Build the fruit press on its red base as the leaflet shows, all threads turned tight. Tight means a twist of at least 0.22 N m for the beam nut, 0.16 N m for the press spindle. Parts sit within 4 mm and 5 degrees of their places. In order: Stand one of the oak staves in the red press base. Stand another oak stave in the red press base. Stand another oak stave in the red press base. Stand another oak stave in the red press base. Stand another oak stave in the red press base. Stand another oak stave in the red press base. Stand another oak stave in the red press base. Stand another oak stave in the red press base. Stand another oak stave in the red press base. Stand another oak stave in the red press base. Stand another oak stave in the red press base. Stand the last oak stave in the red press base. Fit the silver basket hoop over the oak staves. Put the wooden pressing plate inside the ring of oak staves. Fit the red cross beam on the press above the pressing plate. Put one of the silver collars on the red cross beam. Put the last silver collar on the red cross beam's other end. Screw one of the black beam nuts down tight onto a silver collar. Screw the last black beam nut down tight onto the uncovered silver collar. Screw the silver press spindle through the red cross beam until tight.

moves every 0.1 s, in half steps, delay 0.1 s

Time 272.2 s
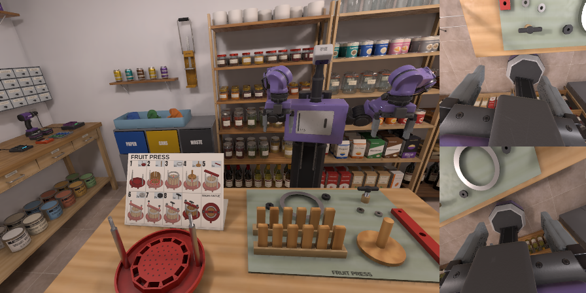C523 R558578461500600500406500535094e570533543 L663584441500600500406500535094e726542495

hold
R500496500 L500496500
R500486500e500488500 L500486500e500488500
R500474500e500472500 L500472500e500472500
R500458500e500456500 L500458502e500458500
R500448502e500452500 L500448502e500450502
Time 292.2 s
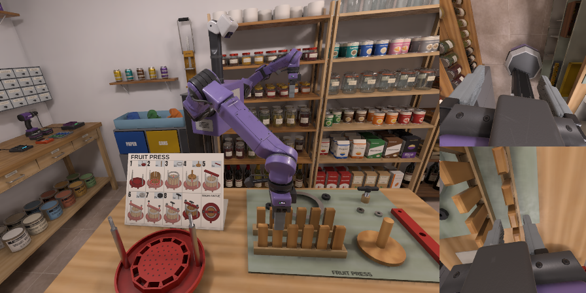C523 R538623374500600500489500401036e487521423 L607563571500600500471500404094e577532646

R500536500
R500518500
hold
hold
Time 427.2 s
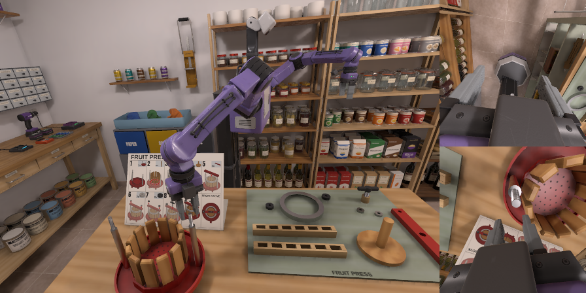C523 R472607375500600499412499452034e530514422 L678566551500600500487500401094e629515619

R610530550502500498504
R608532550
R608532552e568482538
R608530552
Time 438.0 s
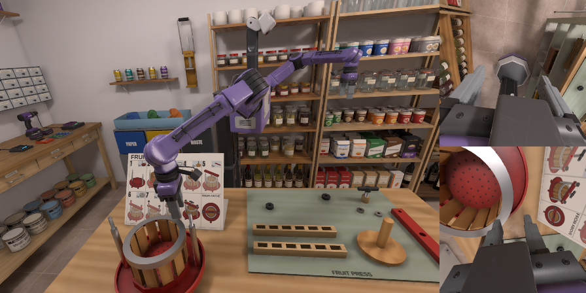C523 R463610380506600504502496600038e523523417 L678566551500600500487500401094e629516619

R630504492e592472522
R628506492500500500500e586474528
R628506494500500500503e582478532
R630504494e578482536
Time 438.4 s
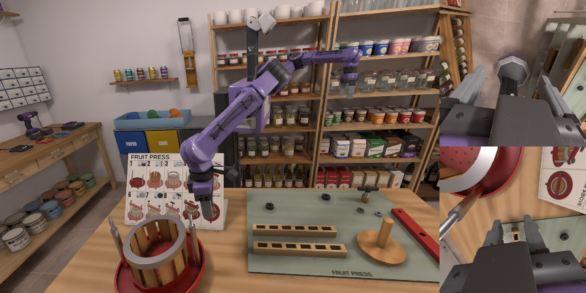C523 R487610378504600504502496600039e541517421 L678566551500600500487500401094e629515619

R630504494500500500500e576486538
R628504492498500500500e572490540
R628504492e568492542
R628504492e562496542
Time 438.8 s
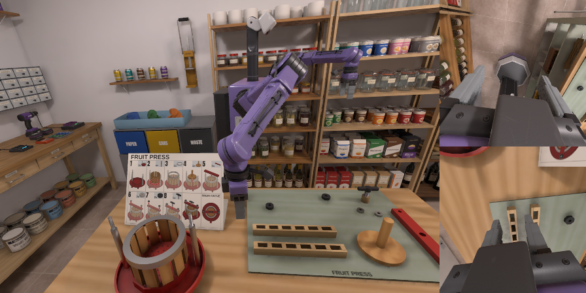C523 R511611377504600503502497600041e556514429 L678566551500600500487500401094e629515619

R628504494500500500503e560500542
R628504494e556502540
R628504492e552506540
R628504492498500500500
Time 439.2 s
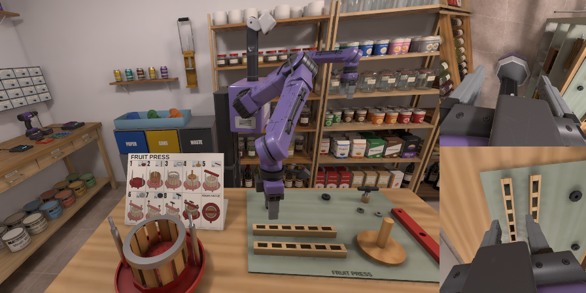C523 R536612376503600503502497600044e568514437 L678566551500600500487500401094e629515619

R626504492
R626504492498500502500
R626504492e538518530
R628504494500500500503e538524526
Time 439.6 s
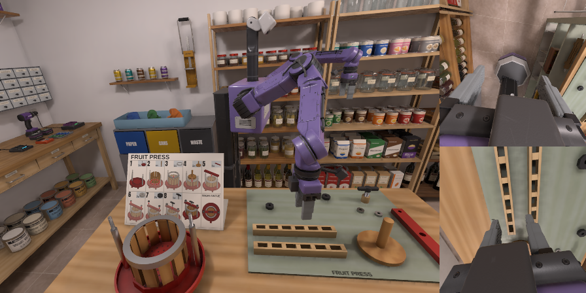C523 R559613375502600502502498600044e576516444 L678566551500600500487500401094e629515619

R628504494500500500500e534528522
R628504492498500500500e528530516
R628504492e524532512
R628504492498500500500e520534504
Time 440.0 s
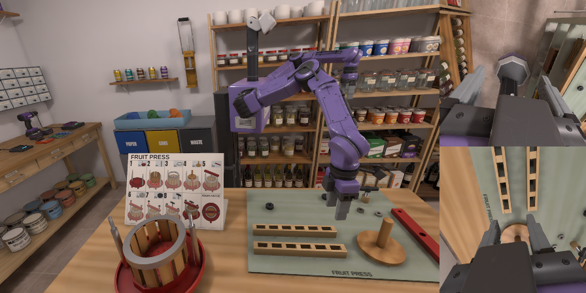C523 R584614374501600501502499600047e582521448 L678566551500600500487500401094e629515619

R628504492e518540498
R626504492498500500503
R624506492
R608512492498500500500
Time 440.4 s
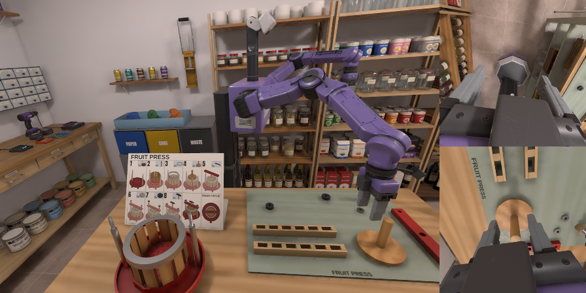C523 R608615372500600501502499600050e586529448 L678566551500600500487500401094e629515619

R584516494
R548514496
hold
R502500498
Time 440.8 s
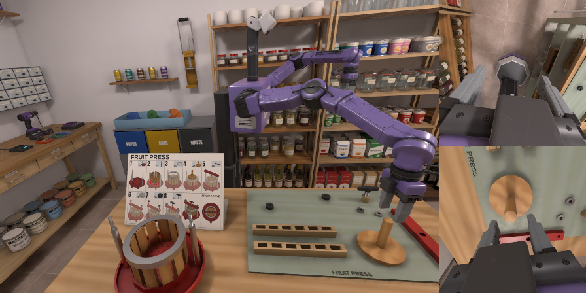C523 R622617372499600500502500600050e586538444 L678566551500600500487500401094e629515619

hold
hold
R496520496
R492540494
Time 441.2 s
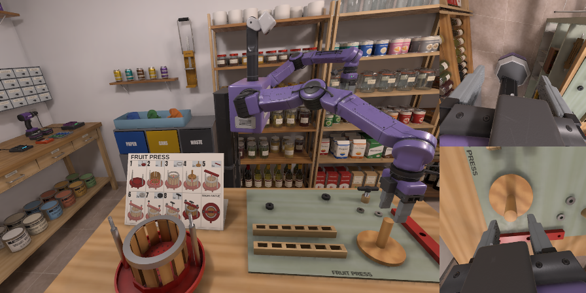C523 R622617372500600500502500600050e586538444 L678566551500600500487500401094e629515619

R490556494
R494556496
R498540500
R500520500
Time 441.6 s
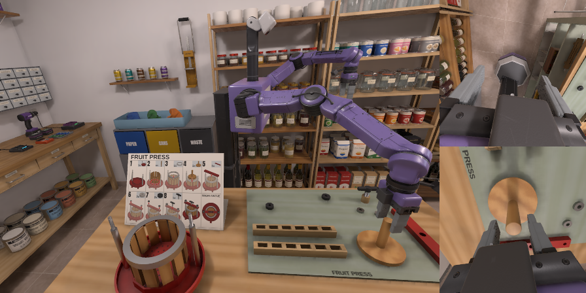C523 R621627371500600500502500600050e586543442 L678566551500600500487500401094e629515619

R500506502
hold
hold
R500500500500500500460
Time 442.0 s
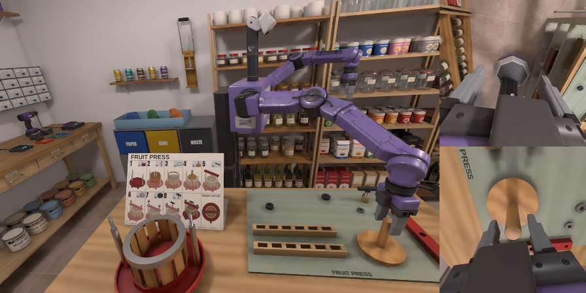C523 R621629371500600500502500600050e586544441 L678566551500600500487500401094e629515619

R500500500500500500460
R500500500500500500460
R500498500500500500490
R498494500500498500490
R494472500500496500490e504484512
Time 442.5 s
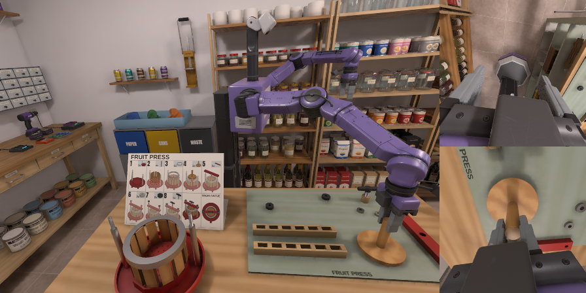C523 R621629371500600500502500600026e586544441 L678566551500600500487500401094e629515619

R484446498500492500500
R454428494500484500500
R420424488500476500500
R396430486500472500500
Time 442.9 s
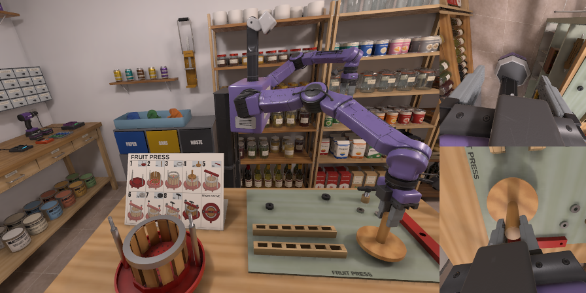C523 R618621370500600500497500600026e586538443 L678566551500600500487500401094e629515619

R388438484500470500500e480436506
R384444482500470502500
R386444482500472502500
R386444484500472502500
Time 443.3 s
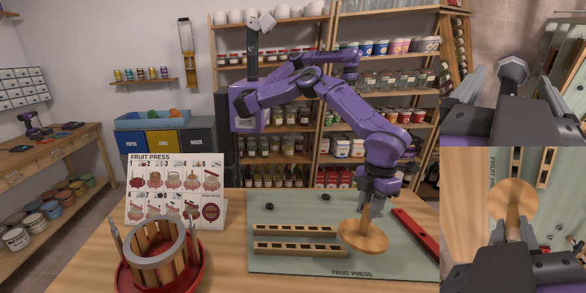C523 R598609367501600500478501598026e582525445 L678566551500600500487500401094e629516619

R386444484500470500500
R384444484500470500500e462458488
R386444484500472500500
R386444482500472502500
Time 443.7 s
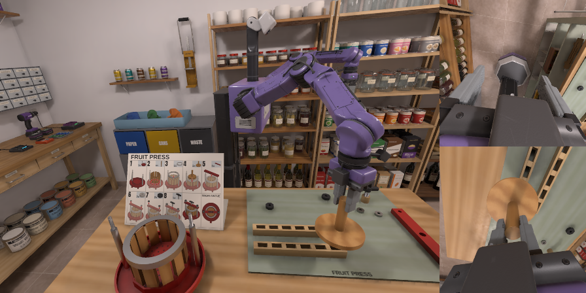C523 R577599364501600500460501592026e575516443 L678566551500600500487500401094e629515619

R386444482500472502500
R386444484500470502500
R386444484500470500500e448474480
R386444484500472500500
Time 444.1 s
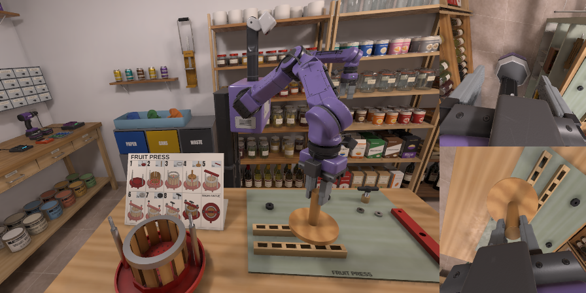C523 R555588360500600500444500583026e566509440 L678566551500600500487500401094e629515619

R388444482500472500500
R388446484500472502500
R386446484500470502500
R386446486500470500500
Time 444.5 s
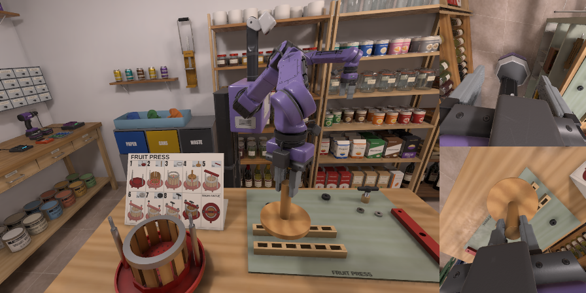C523 R534578357501600500429500570026e555505436 L678566551500600500487500401094e629515619

R386448488500472500500e430494480
R384450490498472500500e432498480
R382452492498472502500
R382454494500470500500
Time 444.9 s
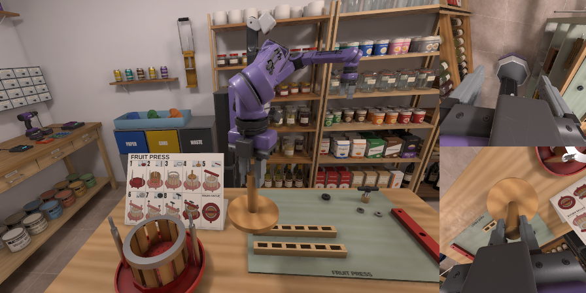C523 R512569354501600500417500555026e541503432 L678566551500600500487500401094e629515619

R382458496500470500500e424514480
R380464500500470500500e436528476
R378468504498470502500e444536472
R378476512498470502500e442540474
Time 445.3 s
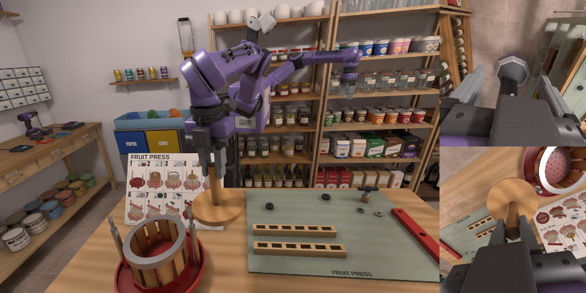C523 R490561353501600500408501538026e527505428 L678566551500600500487500401094e629515619

R378482518498470502500e436542478
R378496526500472502500e434546480
R380510528500472502500e430544488
R390538530500474502500e438540492
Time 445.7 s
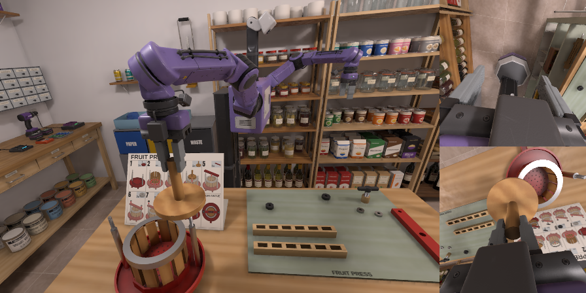C523 R467557355501600500402501519026e514513423 L678566551500600500487500401094e629516619

R404564526500478502500e452546490
R430590520500484502500e480548482
R456604512500490502500e500554472
R478602506e516554470
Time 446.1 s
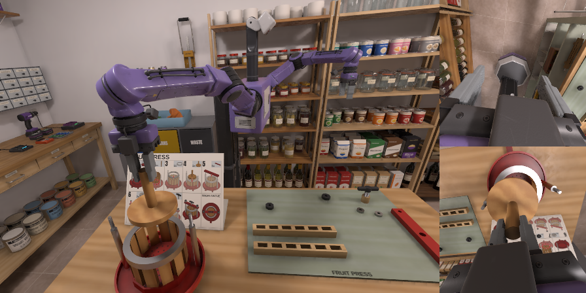C523 R448568360501600500400501504026e505522421 L678566551500600500487500401094e629516619

R490586504e518546476
R496552504500500500500
hold
hold
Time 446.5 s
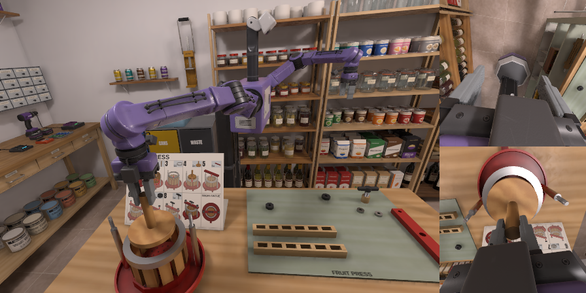C523 R445585360500600500400500502026e508530417 L678566550500600500487500401094e629515619

hold
hold
hold
hold
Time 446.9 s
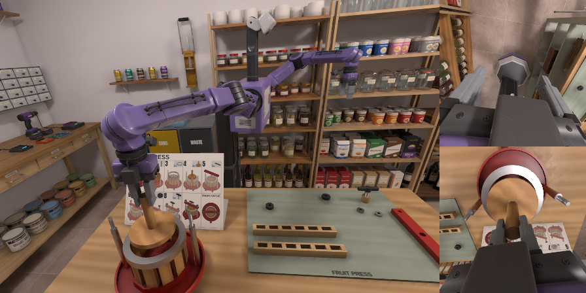C523 R445585361500600500400500502026e508530417 L678566551500600500487500401094e629515619

R502516500
R502534502500500502500
R502550502
R500558502
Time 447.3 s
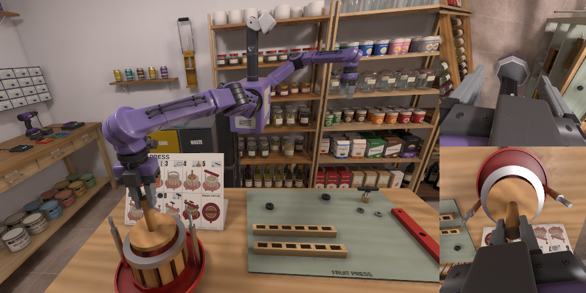C523 R445588361500600500400500502026e508531416 L678566551500600500487500401094e629515619

R500574500
R500588500
R500586502
R500572502
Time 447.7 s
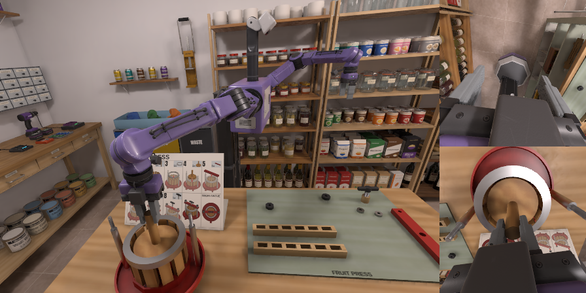C523 R446602361499600500400499502026e509536415 L678566551500600500487500401094e629515619

R502554502
R502538502
R502520502
hold
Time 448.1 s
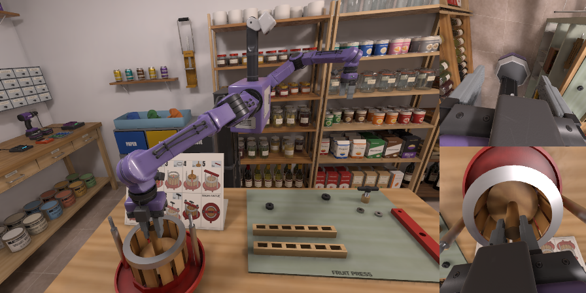C523 R446614361500600500400500502026e508540415 L678566551500600500487500401094e629515619

hold
hold
hold
R500502500500500500515
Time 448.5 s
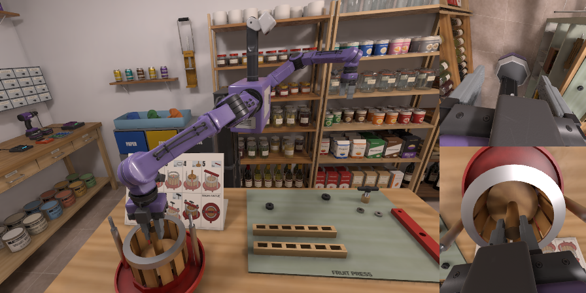C523 R446614361500600500400500502026e507540415 L678566551500600500487500401094e629515619

hold
hold
hold
R500482500
R500450500
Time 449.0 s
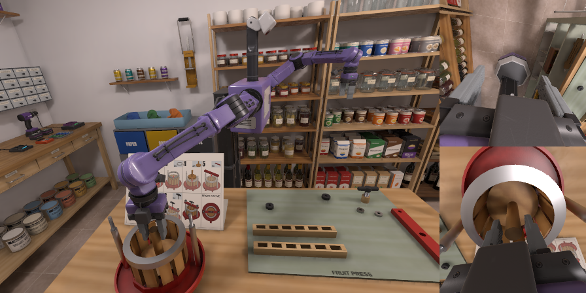C523 R446615361500600500400500502041e507540415 L678566551500600500487500401094e629515619

R500416500
R500392502
R500386502e506468506
R500394502
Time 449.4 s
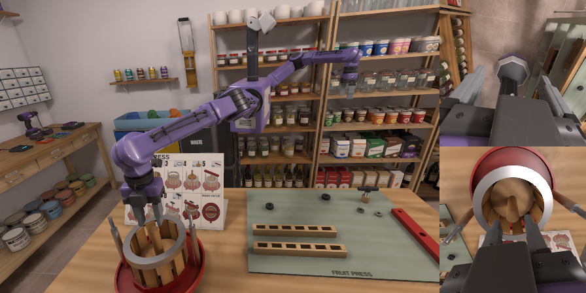C523 R446599361500600500400500502041e509535415 L678566551500600500487500401094e629515619

R500424500
R500460500
hold
hold
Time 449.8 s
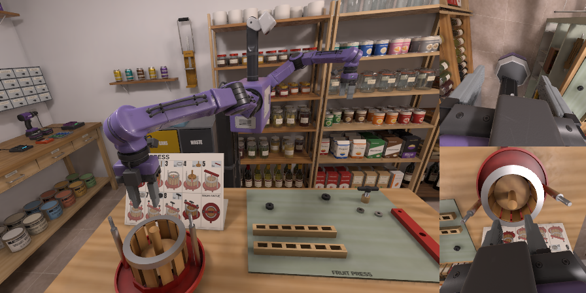C523 R446586361500600500400500502041e509531416 L678566551500600500487500401094e629515619

hold
hold
B499500505
B496500519
R502500500 B492500537
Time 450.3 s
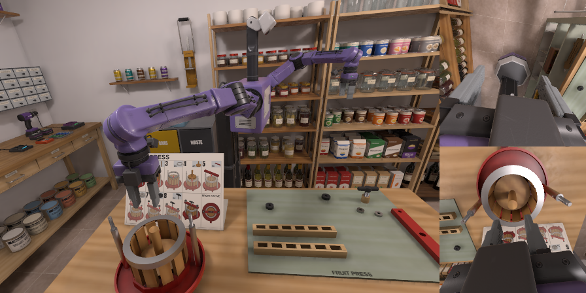C523 R446586361500600500400500501041e509531416 L678566551500600500487500401094e629515620

L500500506 B489500550
R502496502 B488500554
B489500550
L498498500 B491500539
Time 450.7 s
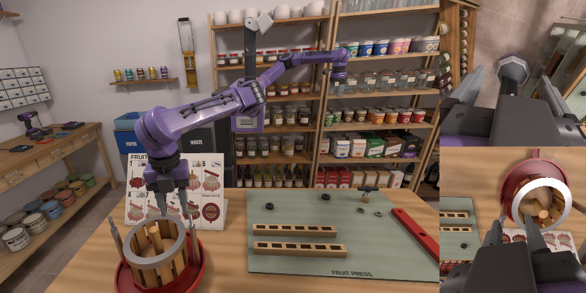C523 R470586352500600500401500487041e524531416 L672566573500600500501500400094e614515634

R498504498 B495500522
L500498494 B504500509
R498502498 L502500494 B519500510
B535501521
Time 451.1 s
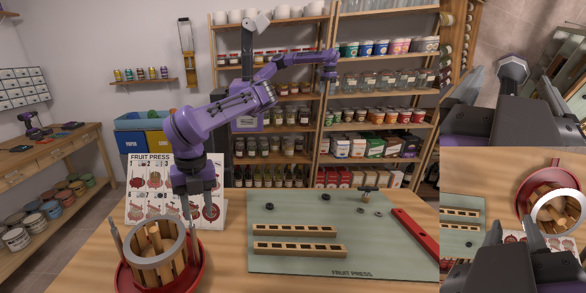C523 R481586349500600500402500480041e531531416 L667566584500600500508500400094e605515640

B546502532
R520494502 B549502533
L510508506 B544502527
B532502521
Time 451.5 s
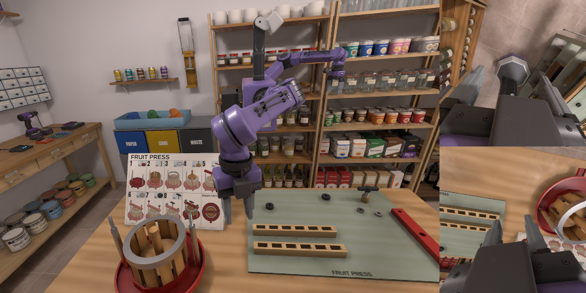C523 R511586344500600500403500475041e556531415 L683566589500600500514500401094e617515642

B515501511
R478504500 L482488498
hold
L494496498
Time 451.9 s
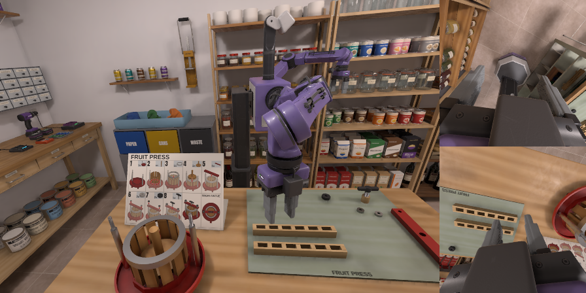C523 R528586342499600500404499471041e570531415 L690566595500600500518500402094e622515645

hold
hold
hold
hold
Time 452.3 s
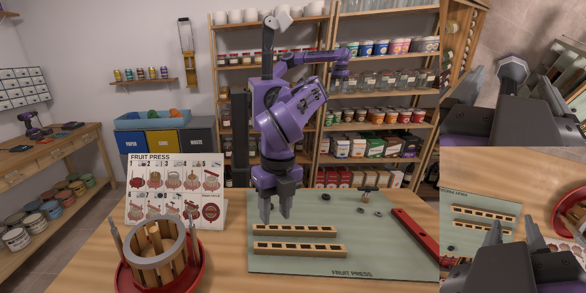C523 R526586342500600500404500471041e569531415 L690566594500600500517500402094e622515644

hold
hold
hold
hold
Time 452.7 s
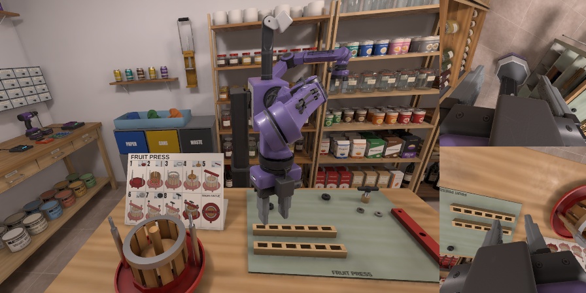C523 R525586342500600500404500471041e569531415 L689566594500600500517500401094e622515644

R540512510500504500503 B500500500
R578528520500506500500
R608542528500508500500
R618544532500508500500
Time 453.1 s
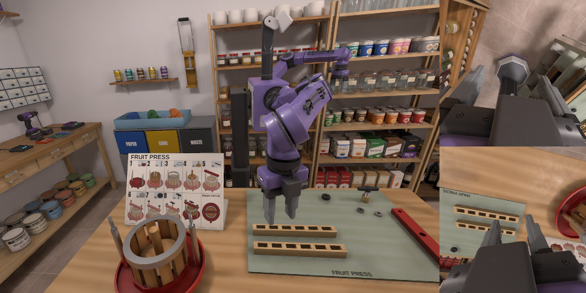C523 R531588344500600500404500473044e575529416 L689566594500600500517500401094e622515644

R622544532502510500500e594486534
R618544532502510500504e588494536
R614546532502510500500e580500536
R614546530500510498500e572498540
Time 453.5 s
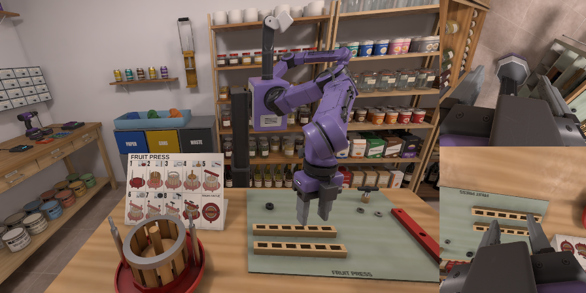C523 R554597350499600500402499479048e593525422 L690566594500600500517500402094e622515644

R616544530500510498500e566500540
R618542530500510498500e562504540
R618542532502510500500e558508540
R616544532502510500504e554512540
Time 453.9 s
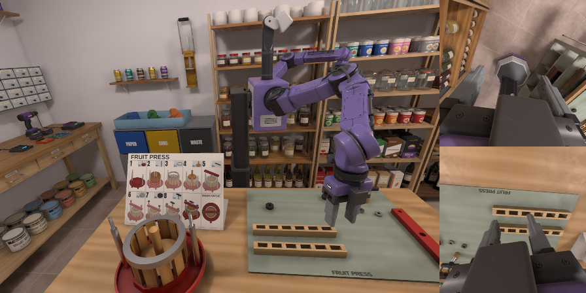C523 R575606356500600499401500486048e607526430 L689566594500600500517500401094e622515644

R616544530500510500500e550512540
R616544530500508498500e546516538
R616542530500508498500e542518536
R616544530500510498503e540524534
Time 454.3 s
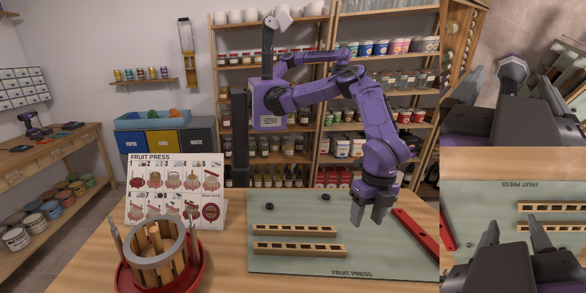C523 R597614362499600500400499492052e616528438 L689566594500600500517500401094e622515644

R616544530500510500500e536524534
R616544530500510500500e534530532
R616544530500508500500e530532528
R616544530500510498503e526534526
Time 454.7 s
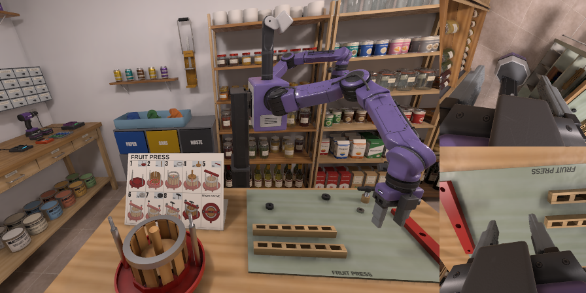C523 R619622368499600500400499499055e624533444 L689566594500600500517500401094e622515644

R618544530500510498500e522536522
R616544530500510498500e520544516
R616544530500508500500e516548514
R612544530500508498500e512552506
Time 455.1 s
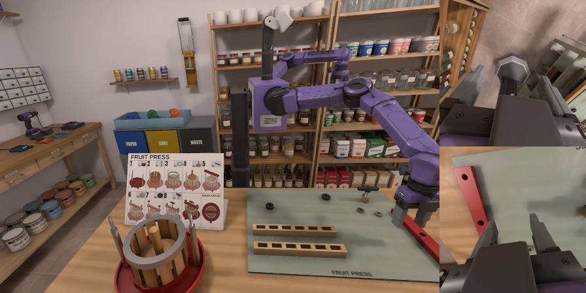C523 R641631374499600500400499505058e628540448 L689566594500600500517500401094e622515644

R598544526500508498500
R574540520500506498503
R542526510
R518512504
